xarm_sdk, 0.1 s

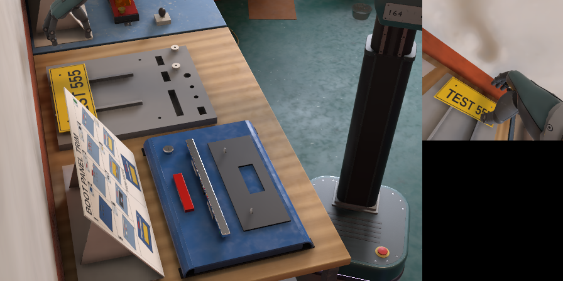R 264 -854 249, -1 4 -100, 51 -86 -4, 75, tips 15 2 125, 21 92 126, 4 92 125, -12 92 122, -27 91 108. Base. Camera 1623 -112 1271, -71 -18 -68, -26 97 1
arm.set_servo_cartesian([264.0, -854.4, 248.7, -177.5, -0.5, 30.8])
arm.set_gripper_position(663)
arm.move_thumb(14.7, 2.2, 124.6)
arm.move_index(20.9, 91.9, 125.6)
arm.move_middle(4.4, 92.2, 125.1)
arm.move_ring(-12.4, 92.4, 121.6)
arm.move_little(-26.7, 91.4, 108.3)
base.move(0.0, 0.0, 0.0)

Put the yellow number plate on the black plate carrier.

arm.set_servo_cartesian([263.5, -854.6, 221.7, -177.5, -0.5, 30.8])
arm.set_gripper_position(660)
arm.move_thumb(14.8, 2.0, 124.7)
arm.move_index(20.9, 92.3, 125.6)
arm.move_middle(4.4, 92.0, 125.1)
arm.move_ring(-12.4, 92.7, 121.7)
arm.move_little(-27.3, 93.9, 107.2)
base.move(-0.1, 0.1, 0.0)
